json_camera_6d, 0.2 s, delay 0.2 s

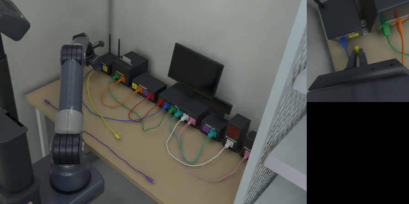R -301 -176 1997, 21 53 82, 74 45 -49, 10. Base. Camera 1969, 8 -79 -61
{"arm": {"position": [-0.301, -0.176, 1.997], "rotation": [0.633, -0.714, 0.301, 0.745, 0.454, -0.488], "gripper": 0.010}, "base": [0.000, 0.000, 0.000]}

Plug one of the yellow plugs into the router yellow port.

{"arm": {"position": [-0.292, -0.173, 2.015], "rotation": [0.637, -0.710, 0.299, 0.741, 0.458, -0.491], "gripper": 0.000}, "base": [0.000, 0.000, 0.000]}
